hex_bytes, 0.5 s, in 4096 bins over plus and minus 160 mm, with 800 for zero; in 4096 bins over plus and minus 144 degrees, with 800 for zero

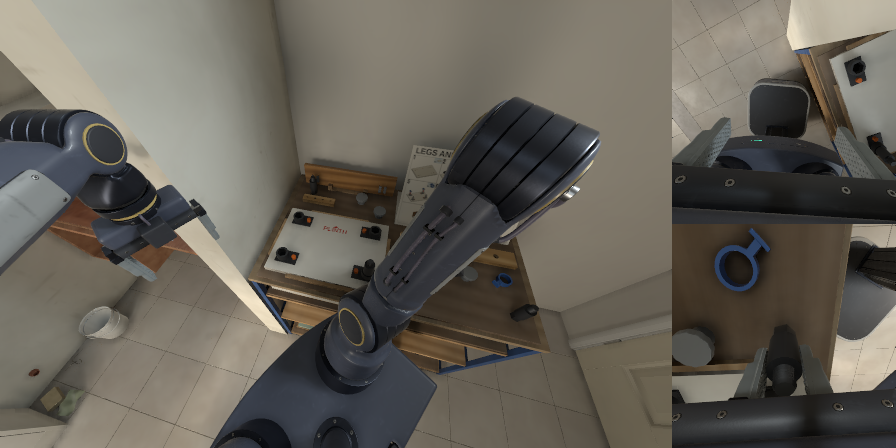R 207 650 282, -13 99 2, -19 0 -98, 32. L -285 361 214, 0 100 0, 69 0 73, 110. Base. Head -46 52. Camera 727, 0 79 61, 100 0 0

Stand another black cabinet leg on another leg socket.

61F6656C77E4801742C7C7F57FE7FD800800800000800800800800800
